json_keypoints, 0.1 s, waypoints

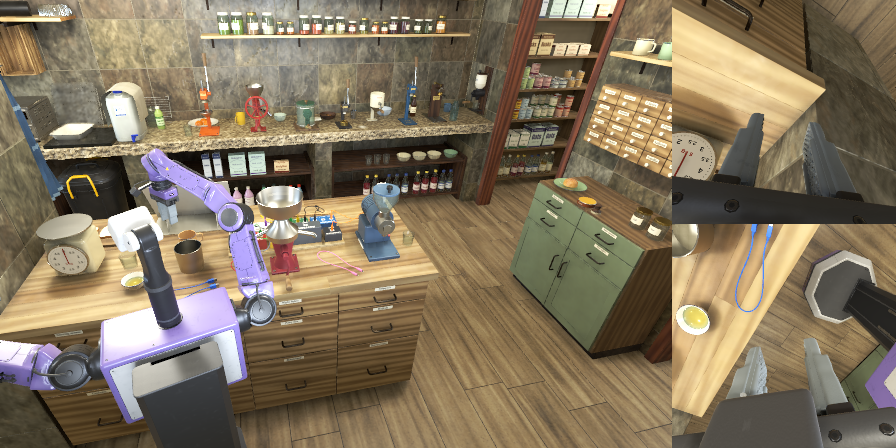R 497 -62 417, -3 2 -100, -88 -48 1, 37. L 570 547 214, 36 4 -93, -10 100 1, 38. Base. Camera -806 -64 1128, 75 -39 -53, -45 -89 1
{"right": {"points": [500.1, -64.7, 536.8, 521.8, -48.2, 416.5, 471.4, -75.9, 417.3]}, "left": {"points": [526.0, 542.1, 325.3, 566.8, 576.0, 213.9, 572.5, 518.6, 213.4]}, "base": [0.0, 0.0, 0.000]}

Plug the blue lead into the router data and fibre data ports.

{"right": {"points": [505.7, -64.0, 530.6, 527.5, -58.5, 409.3, 473.0, -76.3, 412.2]}, "left": {"points": [526.0, 542.9, 325.0, 566.9, 576.6, 213.5, 572.5, 519.2, 213.1]}, "base": [0.8, 0.0, 0.000]}
